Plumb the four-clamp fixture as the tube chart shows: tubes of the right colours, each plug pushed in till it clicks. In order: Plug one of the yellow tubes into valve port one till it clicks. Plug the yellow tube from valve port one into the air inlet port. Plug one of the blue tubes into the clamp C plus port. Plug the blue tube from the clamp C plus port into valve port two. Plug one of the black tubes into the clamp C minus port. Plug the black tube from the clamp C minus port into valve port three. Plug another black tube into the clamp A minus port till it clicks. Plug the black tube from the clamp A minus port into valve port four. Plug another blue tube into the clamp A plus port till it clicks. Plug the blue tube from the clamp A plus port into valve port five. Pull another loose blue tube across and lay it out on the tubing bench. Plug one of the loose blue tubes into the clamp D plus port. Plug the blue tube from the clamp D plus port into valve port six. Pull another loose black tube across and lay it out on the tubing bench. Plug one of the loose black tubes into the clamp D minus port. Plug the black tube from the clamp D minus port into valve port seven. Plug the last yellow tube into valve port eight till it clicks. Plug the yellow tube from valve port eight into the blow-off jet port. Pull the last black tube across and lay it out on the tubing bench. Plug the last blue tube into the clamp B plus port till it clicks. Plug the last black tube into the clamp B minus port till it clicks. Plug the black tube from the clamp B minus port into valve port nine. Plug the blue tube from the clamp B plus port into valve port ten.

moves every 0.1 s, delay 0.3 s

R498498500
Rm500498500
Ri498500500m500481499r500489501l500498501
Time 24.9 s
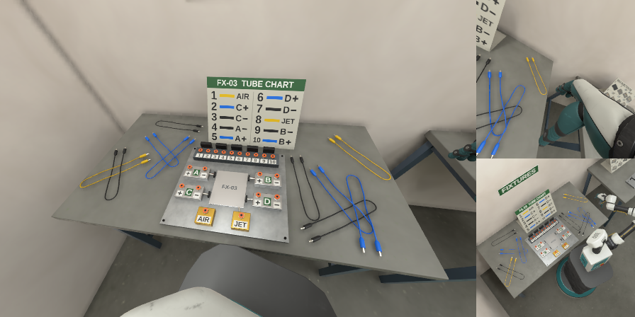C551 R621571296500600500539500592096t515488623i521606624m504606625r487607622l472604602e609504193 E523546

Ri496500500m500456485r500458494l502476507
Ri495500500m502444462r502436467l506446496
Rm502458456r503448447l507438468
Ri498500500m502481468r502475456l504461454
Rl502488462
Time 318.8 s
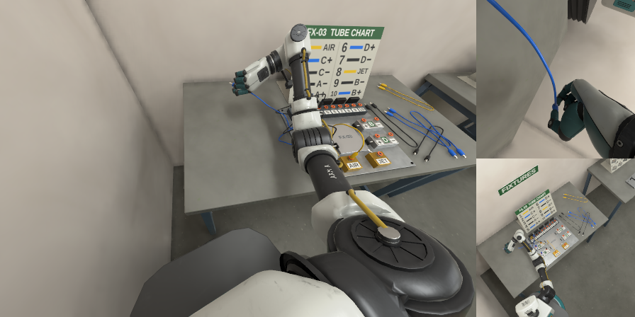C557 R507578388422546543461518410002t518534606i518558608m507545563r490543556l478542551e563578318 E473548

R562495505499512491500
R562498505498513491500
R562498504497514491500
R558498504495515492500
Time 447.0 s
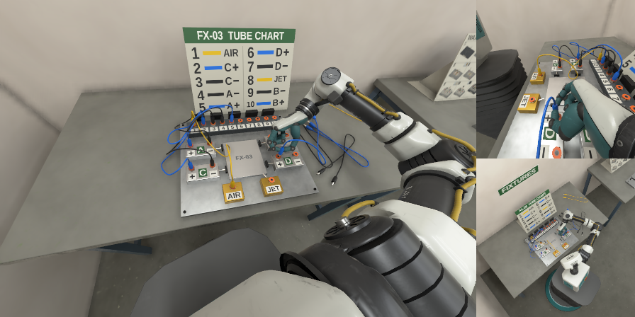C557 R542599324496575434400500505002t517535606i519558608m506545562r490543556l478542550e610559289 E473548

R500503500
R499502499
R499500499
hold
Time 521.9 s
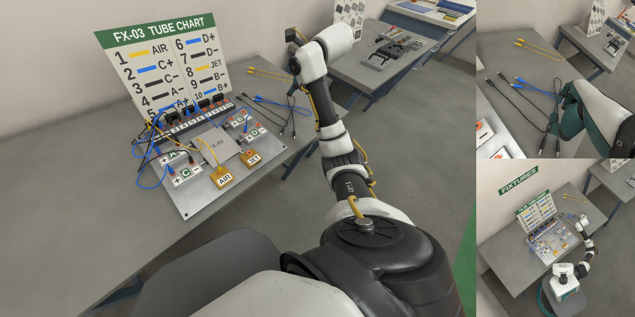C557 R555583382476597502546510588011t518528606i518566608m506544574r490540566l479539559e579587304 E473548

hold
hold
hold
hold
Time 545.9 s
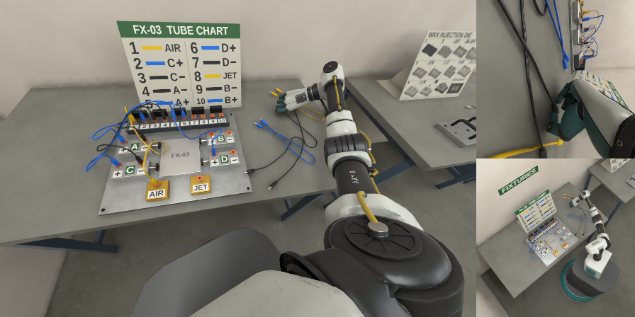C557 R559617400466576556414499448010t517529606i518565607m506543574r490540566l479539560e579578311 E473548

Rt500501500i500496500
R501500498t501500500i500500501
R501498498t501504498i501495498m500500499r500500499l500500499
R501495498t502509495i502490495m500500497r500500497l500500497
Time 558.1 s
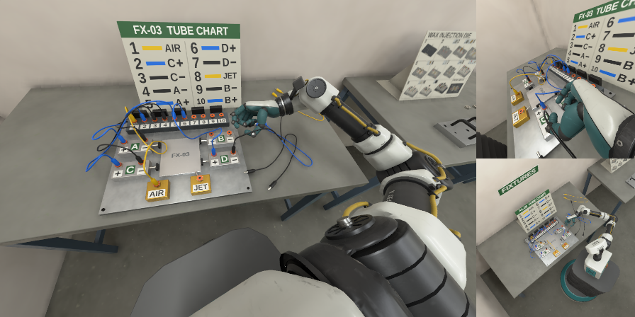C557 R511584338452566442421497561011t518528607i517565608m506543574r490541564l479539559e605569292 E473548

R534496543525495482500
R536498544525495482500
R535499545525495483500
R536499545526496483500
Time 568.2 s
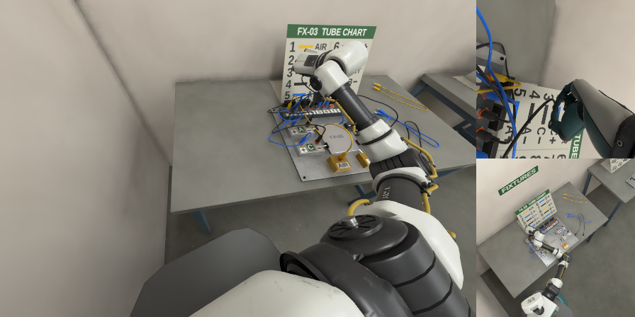C557 R572576405540561568414500551002t517534606i518557608m507545563r490543556l478542550e603572293 E473548

R536491490500524500500
R541495490500527500500t502508496i502492495
R543497490500529500500i502492496
R541498490500529501500t502509496i502491495
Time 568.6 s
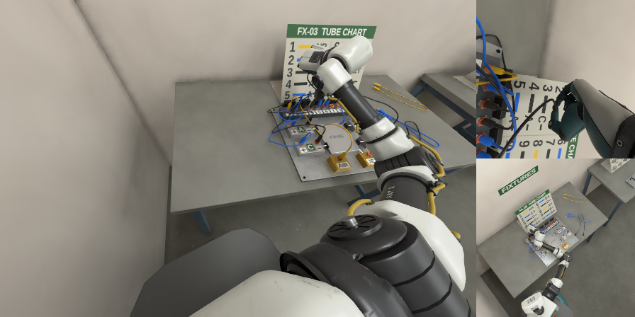C557 R580573403552562559425500566002t517534606i518557608m507545563r490543556l478542550e606567291 E473548

R538498490498528503500t501511495i501490494
R531498491495523510500t501512494i501488493
R524499493493518519500t502514492i503487492
R519499494494514524500t502516491i503486491
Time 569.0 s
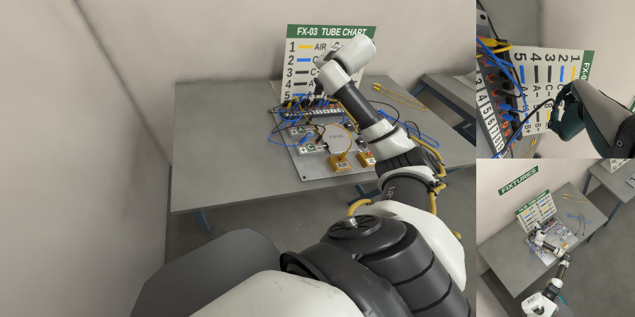C557 R598572399570563534457500590002t518534606i519557608m507545563r490543556l478542550e602573294 E473548

R515500495494512526500t502514492i503487492
R513500495495510527500t501510495i502491495
R511501496496509527500t500508496i501493496
R511502496498509527500i502492496
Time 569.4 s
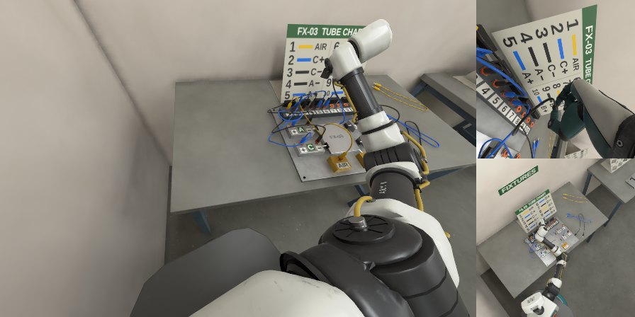C557 R608573396556582511480500598002t518534607i518557608m507545563r490543556l478542550e600569298 E473548

R510503496498509528500i501493496
R510503496499508529500i502492496
R508504497500508529500i501493496
R507505496501508528500i501492496
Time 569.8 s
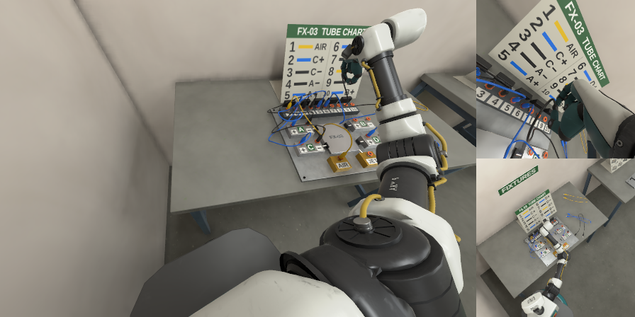C557 R611576394521598501494500600002t518534607i519557608m507545563r490543556l478542550e604561296 E473548

R506506496502507528500t501510495i501490494
R506506495502507528500t502512494i503489494
R506508496503507527500t502513493i503488492
R505510496503507527500t502515492i503486491
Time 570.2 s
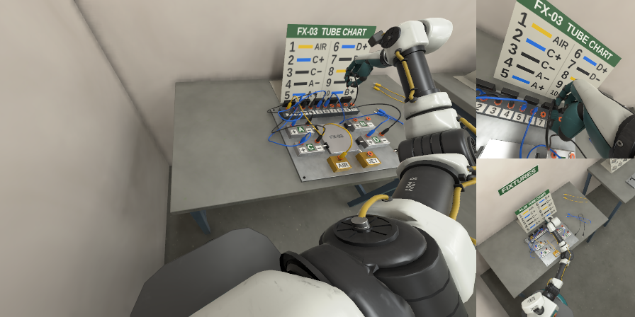C557 R613578394481598501505500600002t517534607i518557608m507545563r490543556l478542550e609551291 E473548

R505513496504506525500t502516491i500484490
R503522495503504518500t502515492i503485491
R502530496502502510500t502513493i503487493
R501531496t502515492i503486491
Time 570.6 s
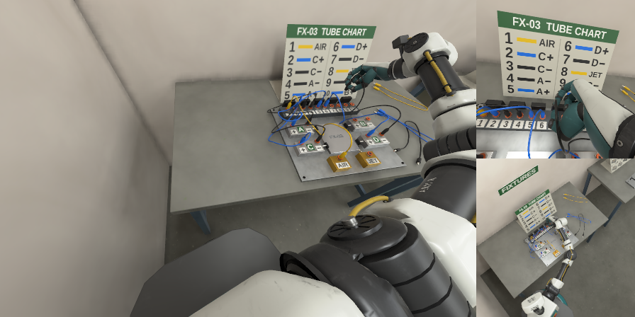C557 R614582394446584508515500599002t517534607i518557608m507545563r490543556l478542550e611547289 E473548

R499524496t501511494i502489494
R499513496t501508496i502491495
R499505496
R498500497
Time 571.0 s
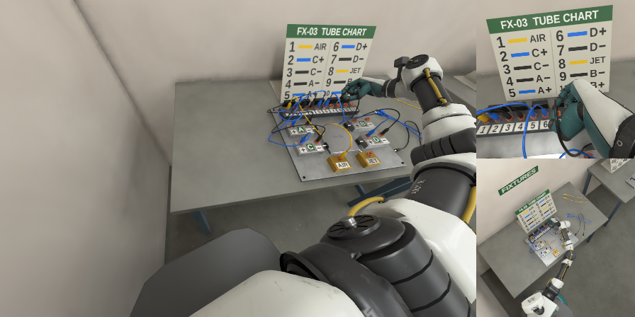C557 R616594394435575511517500599002t517534607i518557609m507545563r490543556l478542550e609554290 E473548

R498499496
hold
hold
R498498497
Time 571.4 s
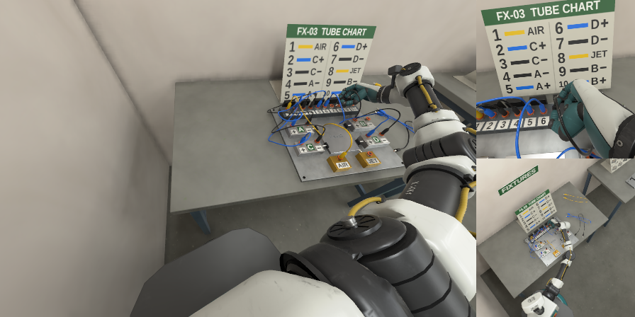C557 R616597394436576511517500599002t517534607i519557609m507545563r490543556l478542550e609556291 E473548

hold
hold
R499499501501500499500
R498500507501500498500
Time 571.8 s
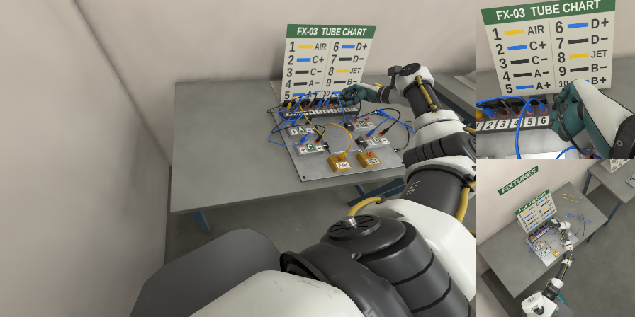C557 R616597394436576511517500599002t517534607i519557609m507545563r490543556l478542550e609556291 E473548

R497501510501500498500
R495501510500500498500t501509495
R496502505t501509496
R497502500
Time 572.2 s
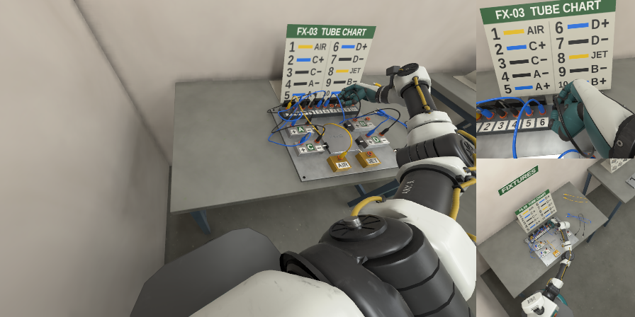C557 R616598396437577512517499599002t517534607i519557609m507545563r490543556l478542550e604561296 E473548

R499501496
hold
hold
hold
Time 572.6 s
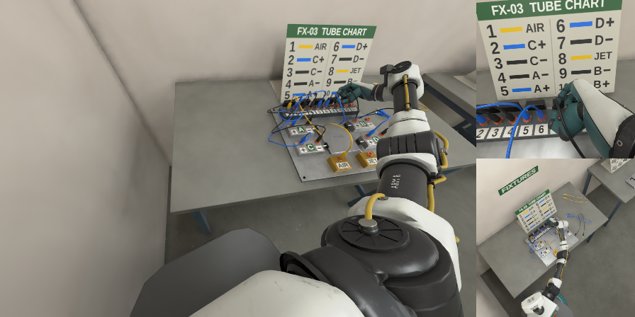C557 R615599399438577511517499599002t517534607i519557609m507545563r490543556l478542550e601562299 E473548

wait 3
R498498497501500500500
R498500497t501508496i501492496
R498502496
R498501497
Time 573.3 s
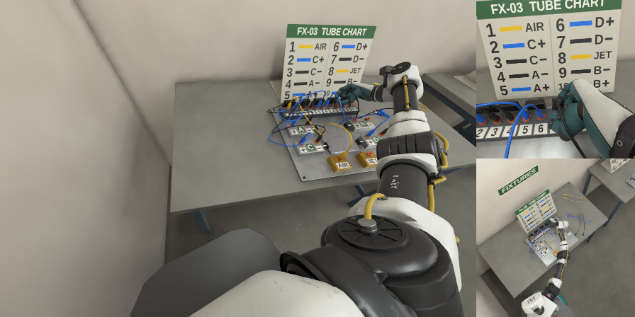C557 R615600399438577511517499599002t517534607i519557609m507545563r490543556l478542550e601563299 E473548

R498499497
R497499496
hold
R499499496
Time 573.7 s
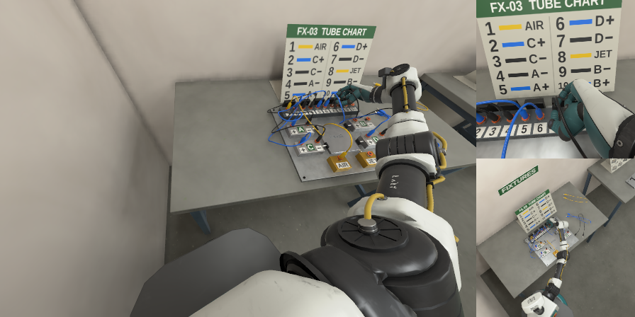C557 R615601399438577512517498599002t517534607i518557609m507545563r490543556l478542550e601563299 E473548

hold
R498500497
R498501497
R498502496
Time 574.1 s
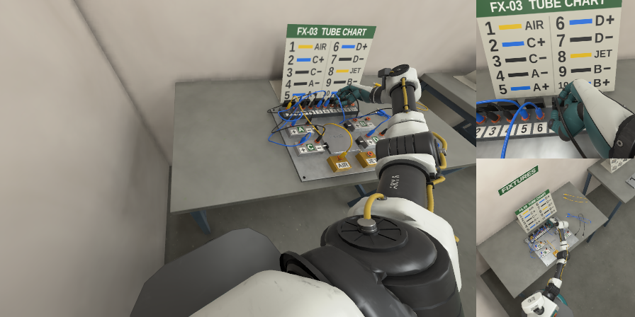C557 R615601399438577512517498599002t517534607i518557609m507545563r490543556l478542550e601563299 E473548

R498502496t501509496i502491495
Rt501511495i502489494
R497501497t501512494i503488493
Rt501513493i503487492
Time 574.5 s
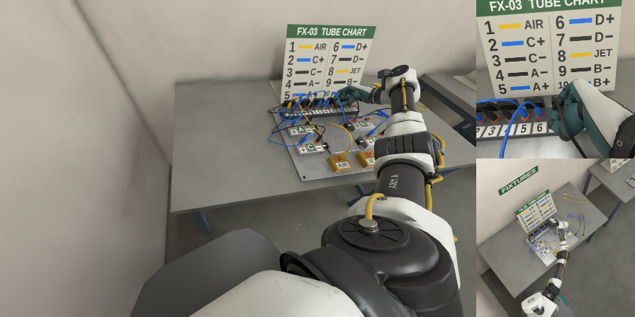C557 R616602399438577512517498599002t518534607i518557609m507545563r490543556l478542550e600563300 E473548

Rt501515492i502486491
hold
hold
hold
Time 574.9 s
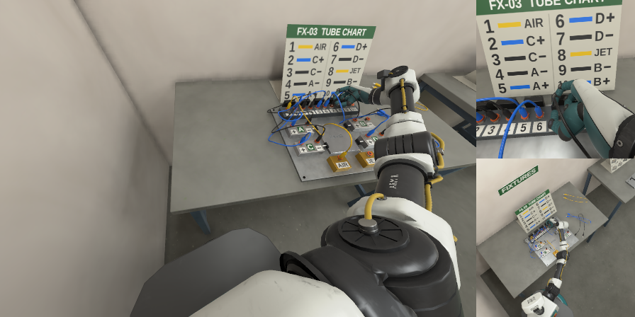C557 R615602399438577512517498599002t517534607i519557609m507545563r490543556l478542550e600563300 E473548

hold
R498500496t502521487i504481487l500500501
R498503496t503523485i505479485
R499505497t503524484i505478484
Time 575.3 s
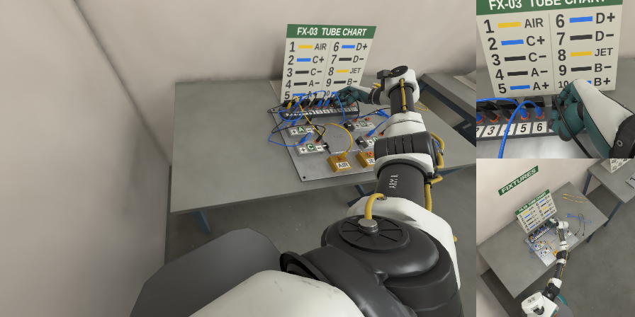C557 R615603399438577512517498599002t518534607i518557608m507545563r490543556l478542550e600563300 E473548

R498508497
R498510497l501500500
R498511497
R498511497
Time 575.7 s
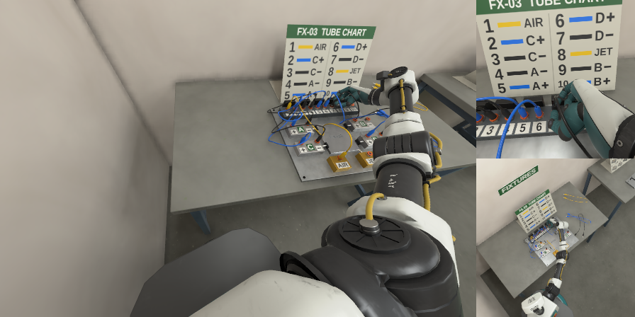C557 R616603399438577513517498599002t518534607i519557608m507545563r490543556l478542551e599564301 E473548

R497511497
hold
hold
R498504497499500500500t501518489i503483488
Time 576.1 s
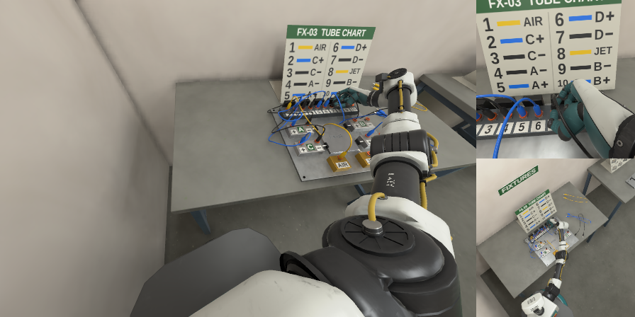C557 R616604400438577513517497598002t519534607i519557609m507545563r490543556l478542551e599564303 E473548

R498499497500501500500t500507497i501494497
R498497497t500499500i500501500
R498496497500500499500t500496501i500503500
R498493497499500496500t500495500i499505500
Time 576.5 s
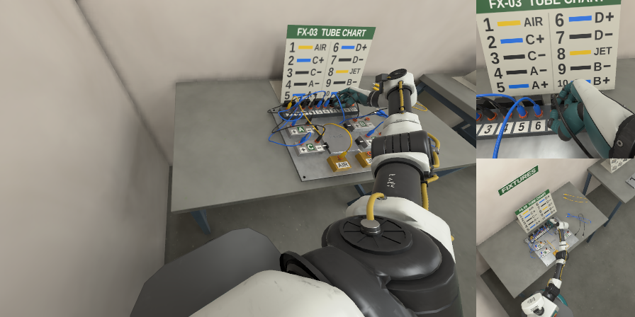C557 R616604399438577514517496598002t519534607i519557609m507545563r490543556l478542551e599564302 E473548

R496488497498500493500
R496486496497500492500t500499500i500504500m500499502r500499501l500499501
R496486497497500491500t499502500i500502500m500499505r500499502l500500503
R496487498497500491500m500500506r500498506l500499503
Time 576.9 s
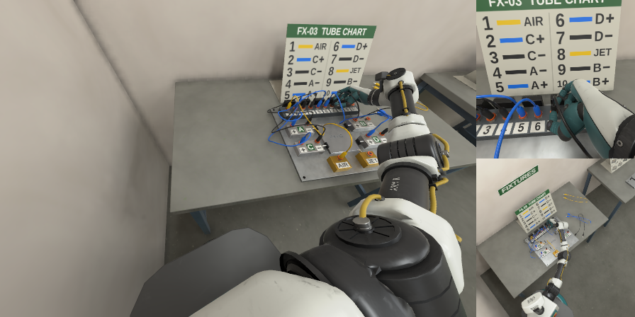C557 R616603399441580513517497598008t519530607i519560609m507545563r490543556l478542551e602564297 E473548

R496488498497500492500i499500499m500500506r500499504l501497504
R497492497498500495500t499501499m500500506r500499507l501498505
Rm500499505r500499505l500500503
Rl500500503
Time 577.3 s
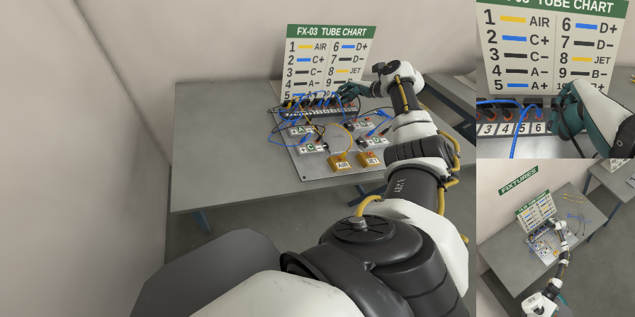C557 R615599399451587509517499599007t518531607i518563609m507545568r490541560l478541554e604562295 E473548

hold
R499498497
hold
Rl500500501
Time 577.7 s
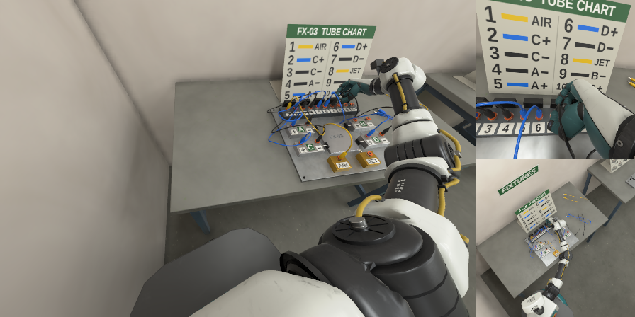C557 R615598399454588508517500599006t518532606i518563608m507544573r490540565l478539558e605562295 E473548

R499498497t500504500i501495500
hold
R500499497i501495500
Rt500502500i500495500
Ri500495500
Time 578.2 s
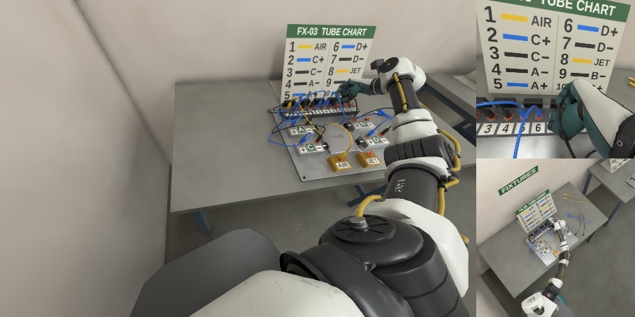C557 R615598399454588508517500599003t517534606i518561608m507543574r490540566l478539560e604562295 E473548

Rt500502500i500495500
Rt500497500i501495499
Ri501495499
R499499497i501495499
